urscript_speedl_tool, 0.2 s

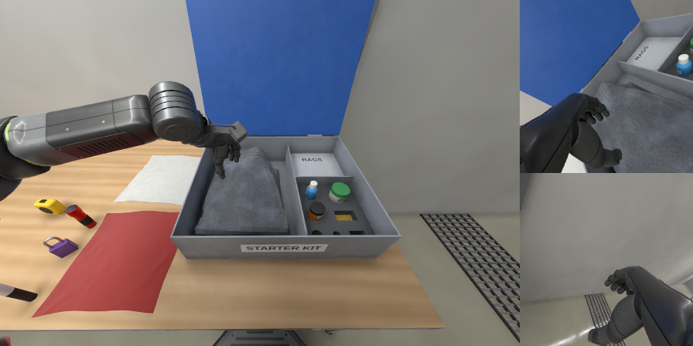R 527 193 272, 20 95 24, 62 -31 73, 78, tips 15 0 124, 21 93 126, 4 93 125, -13 93 122, -27 92 108. L -87 319 362, 0 100 0, -33 0 -94, 59, tips 15 -10 124, 21 -84 126, 4 -85 125, -13 -85 121, -28 -87 109. Base. Head 0 38. Camera 525, 0 69 72, 100 0 0

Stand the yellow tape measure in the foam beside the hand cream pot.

speedl(in_tool([-0.001, -0.001, -0.002, 0.00, 0.00, 0.00]), a=5) # right
rq_move(47) # right
set_thumb([0.000, 0.000, 0.000]) # right
set_index([0.000, 0.000, 0.000]) # right
set_middle([0.000, 0.000, 0.000]) # right
set_ring([0.000, 0.000, 0.000]) # right
set_little([0.000, 0.000, 0.000]) # right
speedl(in_tool([-0.183, 0.067, 0.005, 0.01, -0.04, -0.13]), a=5) # left
rq_move(96) # left
set_thumb([0.000, 0.000, 0.000]) # left
set_index([0.000, 0.000, 0.000]) # left
set_middle([0.000, 0.000, 0.000]) # left
set_ring([0.000, 0.000, 0.000]) # left
set_little([0.000, 0.000, 0.000]) # left
set_base([0.000, 0.000, 0.00])
set_head([0.00, 0.00])
